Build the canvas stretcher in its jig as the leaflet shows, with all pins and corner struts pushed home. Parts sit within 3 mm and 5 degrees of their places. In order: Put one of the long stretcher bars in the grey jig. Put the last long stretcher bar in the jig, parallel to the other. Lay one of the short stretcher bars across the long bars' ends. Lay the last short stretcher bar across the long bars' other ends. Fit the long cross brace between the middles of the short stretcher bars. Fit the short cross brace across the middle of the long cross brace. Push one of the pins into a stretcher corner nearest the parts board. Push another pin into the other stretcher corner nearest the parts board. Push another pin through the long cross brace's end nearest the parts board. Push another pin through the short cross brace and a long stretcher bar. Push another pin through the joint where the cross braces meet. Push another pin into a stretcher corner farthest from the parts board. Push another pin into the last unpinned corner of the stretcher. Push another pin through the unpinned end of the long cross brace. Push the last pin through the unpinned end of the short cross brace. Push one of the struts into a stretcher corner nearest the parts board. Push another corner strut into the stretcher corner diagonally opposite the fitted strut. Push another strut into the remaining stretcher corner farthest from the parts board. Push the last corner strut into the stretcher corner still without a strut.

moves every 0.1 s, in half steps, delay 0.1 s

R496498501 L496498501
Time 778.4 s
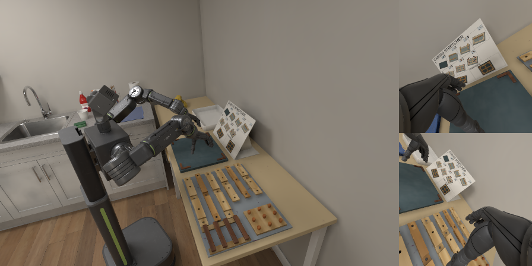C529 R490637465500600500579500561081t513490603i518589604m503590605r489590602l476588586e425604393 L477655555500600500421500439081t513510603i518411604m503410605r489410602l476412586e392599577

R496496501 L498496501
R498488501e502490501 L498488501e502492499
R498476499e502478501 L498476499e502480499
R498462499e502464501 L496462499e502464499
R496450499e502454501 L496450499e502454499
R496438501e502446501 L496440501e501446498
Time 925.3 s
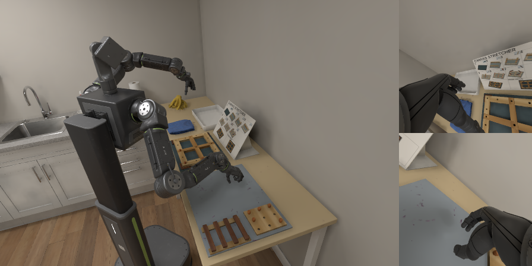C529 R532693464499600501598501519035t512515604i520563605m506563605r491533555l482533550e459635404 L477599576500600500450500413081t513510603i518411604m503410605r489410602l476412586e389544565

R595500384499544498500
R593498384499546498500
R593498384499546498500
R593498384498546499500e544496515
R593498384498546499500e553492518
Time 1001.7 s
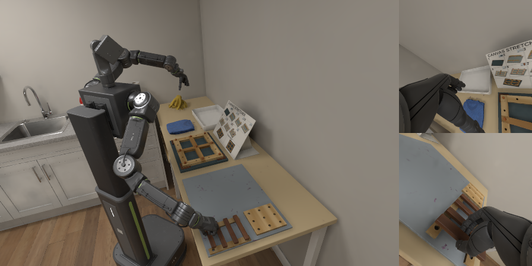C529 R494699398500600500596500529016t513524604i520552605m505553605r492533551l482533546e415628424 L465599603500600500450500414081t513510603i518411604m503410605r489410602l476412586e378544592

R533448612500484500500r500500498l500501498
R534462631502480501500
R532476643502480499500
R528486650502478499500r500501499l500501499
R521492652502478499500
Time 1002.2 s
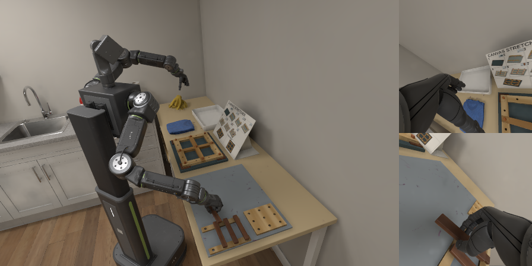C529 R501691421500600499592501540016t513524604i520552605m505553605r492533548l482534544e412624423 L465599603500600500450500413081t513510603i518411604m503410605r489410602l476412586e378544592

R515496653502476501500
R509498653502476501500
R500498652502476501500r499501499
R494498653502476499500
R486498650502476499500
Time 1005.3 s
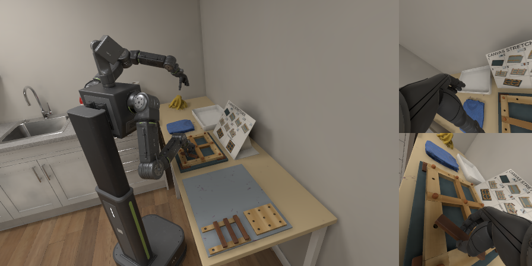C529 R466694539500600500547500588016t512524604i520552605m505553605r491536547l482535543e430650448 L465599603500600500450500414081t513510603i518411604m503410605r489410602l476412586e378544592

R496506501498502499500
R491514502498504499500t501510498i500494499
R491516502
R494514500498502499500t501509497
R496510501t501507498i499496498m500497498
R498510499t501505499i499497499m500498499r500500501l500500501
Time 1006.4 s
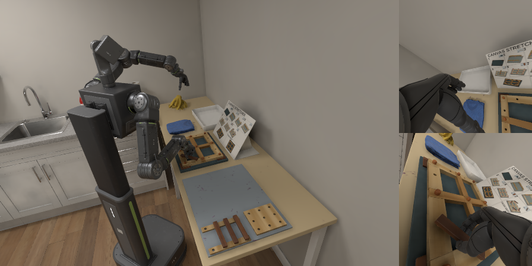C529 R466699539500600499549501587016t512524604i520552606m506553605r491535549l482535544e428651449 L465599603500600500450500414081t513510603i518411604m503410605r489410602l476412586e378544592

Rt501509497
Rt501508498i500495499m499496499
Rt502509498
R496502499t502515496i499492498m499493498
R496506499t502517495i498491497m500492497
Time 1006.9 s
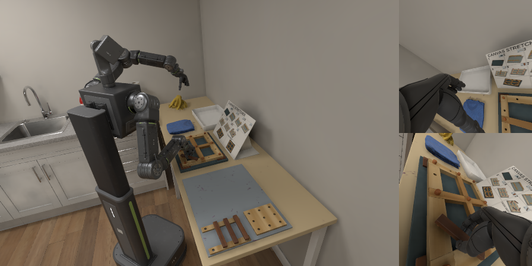C529 R466699539500600499549501587016t512524604i520552606m505553605r492536547l482535543e428651449 L465599603500600500450500414081t513510603i518411604m503410605r489410602l476412586e378544592

R496510499t502518494i498490496m500491496
R498512499i498489496
R498510499
Ri499490497
hold
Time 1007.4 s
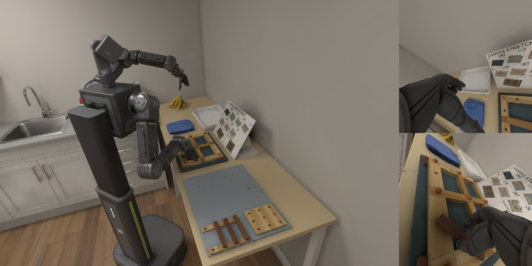C529 R466701539500600499549501587015t512525604i520552605m506552605r492536547l482535543e428651449 L465599603500600500450500414081t513510603i518411604m503410605r489410602l476412586e378544592

hold
R501500498t502513496i499492497m499494497
Rt501505499i499497499m500498499
R503498497t500499500i500501500m500501500
R501496498i500502500m500501500
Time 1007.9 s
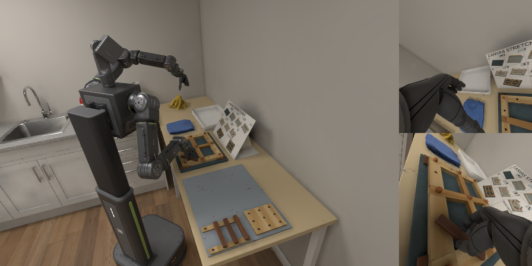C529 R466701539500600499549501587016t513524604i521552605m505553605r492536547l482535543e428651449 L465599603500600500450500414081t513510603i518411604m503410605r489410602l476412586e378544592

R501490498t500499500i500502500m500502500
R499482498t500498500i500502500m500502500
R499472496t500494500i500507500m500506500r500499501l500500501
R500464487500502500500t500490500i500511500m500511500r500499504l500499503
R506462464500506500500t500493500m500509500r500499503
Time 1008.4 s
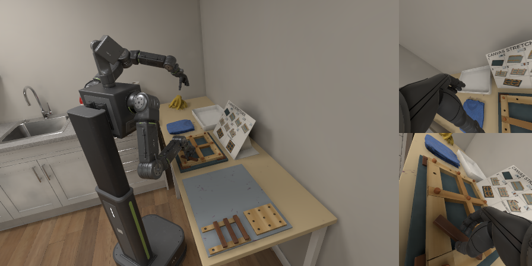C529 R466699539500600499549501587023t513521604i521557606m505557605r492536548l482535543e429651449 L465599603500600500450500414081t513510603i518411604m503410605r489410602l476412586e378544592

R516464434500512500500t500496500r500498503l501498503
R527474404500516500500r500499504l501498503
R532486380500518500500i499500500
R535494369500520500500r500501503
R537498363500522500500r500500502l500501501
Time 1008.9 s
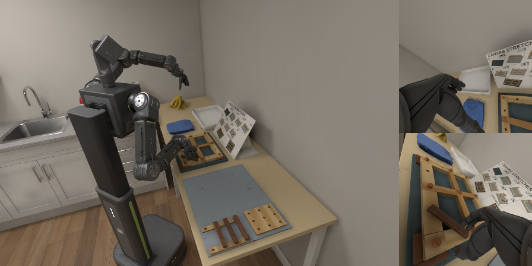C529 R470693526500600499555501583040t513513604i520566606m506566605r492534554l482532548e427644438 L465599603500600500450500414081t513510603i518411604m503410605r489410602l476412586e378544592

R539498361501522498500
R537498361499522498500
R537498361499522498500l500500501
R537498361498522499500
R537498361500522500500e462434466
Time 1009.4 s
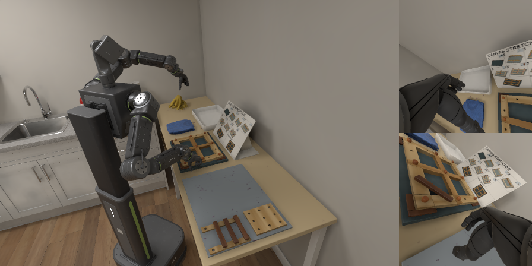C529 R478692498500600500567501574040t513513604i520565606m506566605r492534556l482533550e422626422 L465599603500600500450500414081t513510603i518411604m503410605r489410602l476412586e378544592

R537498363500522500500e436462491
R537500361501524498500e419488511
R537498361499524498500e428500518
R535500360499522498500e447502516
R535498360499522498500e466502511
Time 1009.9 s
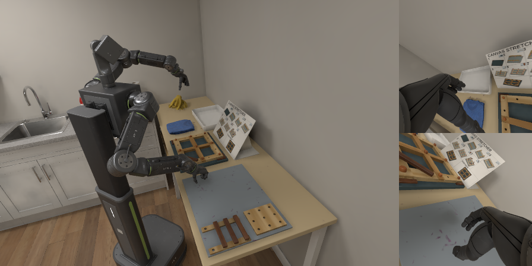C529 R486692470499600500578500563040t513513604i520565606m506566605r492534556l482532550e412617418 L465599603500600500450500414081t513510603i518411604m503410605r489410602l476412586e378544592

R537500361498522499500e482500505
R537500361498522499500e496500501
R537498363498522499500e503510505
R537498363499522498500e504530516
R537500363501522498500e511540520
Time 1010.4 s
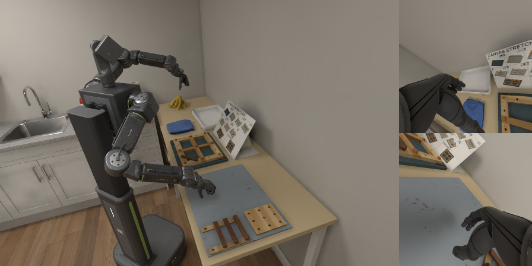C529 R494692442499600500586501550040t513513604i520565606m506566605r492534556l482532550e409617419 L465599603500600500450500414081t513510603i518411604m503410605r489410602l476412586e378544592

R534504364500522500500e526534512
R534510366500522500500
R534516370498522499500
R533520383498520499500
R527522402498516499500e557522504
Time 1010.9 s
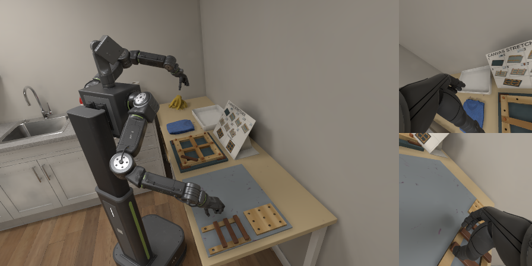C529 R501694414500600501593500537040t513513604i520565606m506566605r492534556l482532550e414623421 L465599603500600500450500414081t513510603i518411604m503410605r489410602l476412586e378544592

R519522429498512499500e547526510
R511520455e533526514
R504514478e520520510
R500506492498502501500
hold
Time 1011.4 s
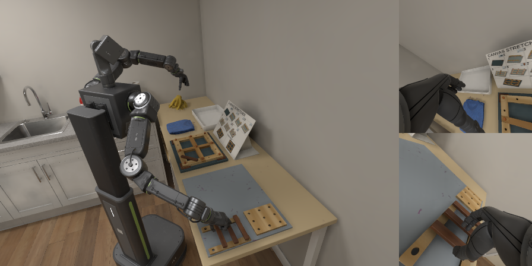C529 R506698400500600501596499529040t513513604i520565606m506566605r492534556l482532550e423627422 L465599603500600500450500414081t513510603i518411604m503410605r489410602l476412586e378544592

R498500499
hold
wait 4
R498498501
hold
hold
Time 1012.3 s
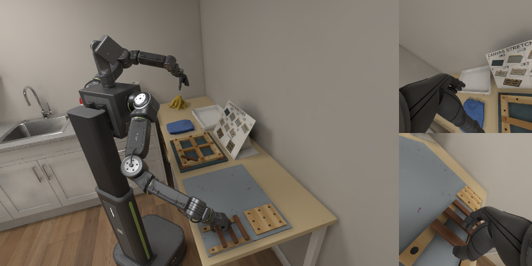C529 R506698400500600500596500529040t513513604i520565606m506566605r492534556l482532550e423628422 L465599603500600500450500414081t513510603i518411604m503410605r489410602l476412586e378544592

hold
R498516501502500499500t500506500i500494500m500494500
R495534503t500511500i500488500m500489500
R497542503t500502500i500498500m500499500
R498538501t500507499i500497499m500497499r500500499l500501499
R498524501t500503500i500496500m500495500r499500500l500501500
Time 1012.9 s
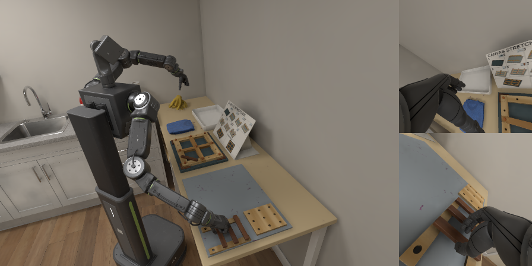C529 R506703400500600501596499529027t513520604i520558606m506560605r492534556l482532550e424630424 L465599603500600500450500414081t513510603i518411604m503410605r489410602l476412586e378544592

Rm500495500r500500501
R496504499t500503500m500496500r500500501l500500501
Rt500504499i500498499r500500499l501499500
R498500499t500509498i500496498m500497499r500500498l501500498
Rt501511497i499494498m499495498r500500497
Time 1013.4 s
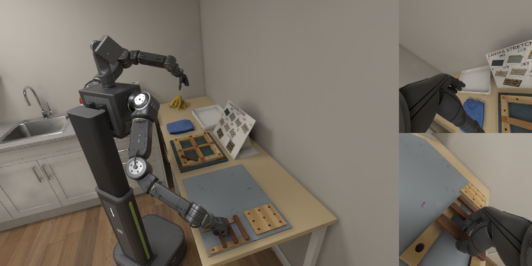C529 R505705400500600501596500529017t513524604i520554605m506554605r491534555l482533550e426632425 L465599603500600500450500414081t513510603i518411604m503410605r489410602l476412586e378544592

Rl501500498
Rt501510497i499494498m500495498r500500498l500500498
R498494499r500500498l500500498
R499486498r500500498l500500498
R498474499r500500498l500500498
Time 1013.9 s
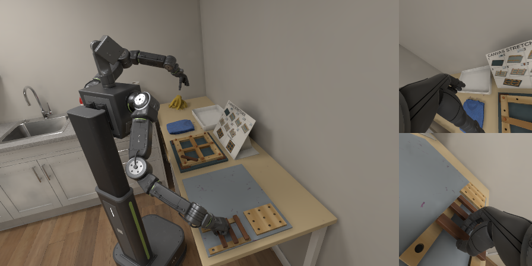C529 R506705400500600501596500529016t513525604i520553605m506554605r492533552l482533546e426632425 L465599603500600500450500414081t513510603i518411604m503410605r489410602l476412586e378544592

R499462504
R496450522498498499500r500500498l500501498
R494440548500494500500
R490438583500490500500
R488446611500488500500r500501499l500501499
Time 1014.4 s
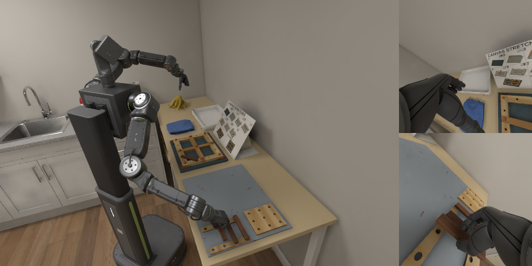C529 R505697404500600500595500530016t513525604i520553605m506554605r492533549l482534544e421628423 L465599603500600500450500414081t513510603i518411604m503410605r489410602l476412586e378544592

R486460631500486500500
R486476644502484501500
R485488648502484501500
R486494650502484499500r500501499
R485498650502484499500
